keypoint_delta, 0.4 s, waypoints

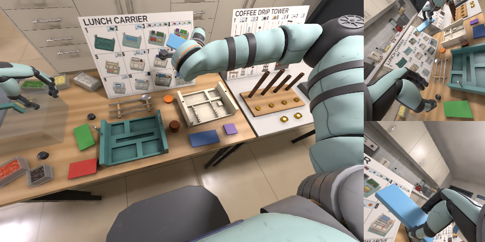R 60 276 472, 3 76 65, 35 -62 70, 38, tips 12 1 104, 13 52 105, 3 52 105. L -325 284 217, 0 100 -9, -40 -9 -91, 33, tips 12 -16 105, 18 -62 106, 4 -63 105. Base. Camera 508, 6 86 50, 100 -6 0

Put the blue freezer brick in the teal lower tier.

R415508420482458551442461521t502530497i503480492m501492497 L595473626527476443490502455t500500500i500500500m500500500 B500500500
